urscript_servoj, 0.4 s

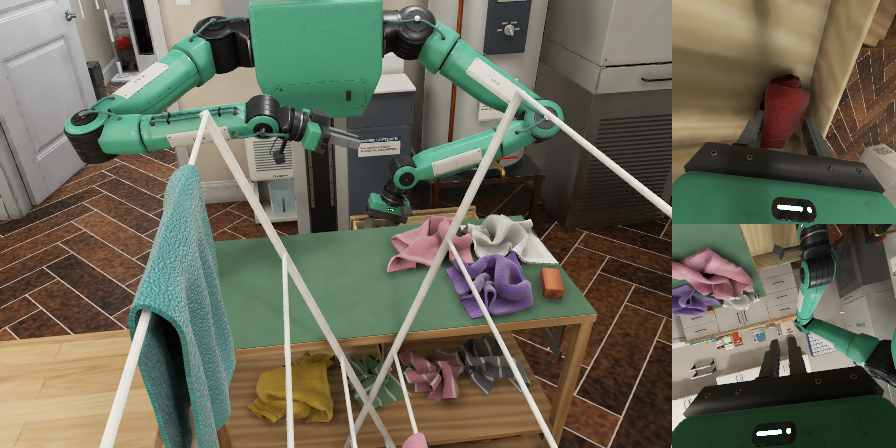R joints 69 42 -80 129 98 -32 160, 391 52 1057, -12 91 -39, -99 -10 8, 13. L joints 41 52 -101 130 -147 56 88, 257 126 707, 0 -34 -94, -2 -94 34, 56. Torso joints 651. Base. Camera 1498 -81 1531, -85 7 -53, 10 99 -4
servoj([1.2036, 0.7354, -1.3965, 2.2536, 1.7090, -0.5505, 2.8008]) # right
rq_move(225) # right
servoj([0.7195, 0.9035, -1.7710, 2.2694, -2.5586, 0.9730, 1.5386]) # left
rq_move(126) # left
set_torso([0.651])
set_base([0.000, 0.000, 0.0000])

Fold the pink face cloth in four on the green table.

servoj([0.7287, 0.9260, -1.7680, 2.2896, -2.5449, 0.9813, 1.5293]) # left
set_base([0.000, 0.000, 0.0001])
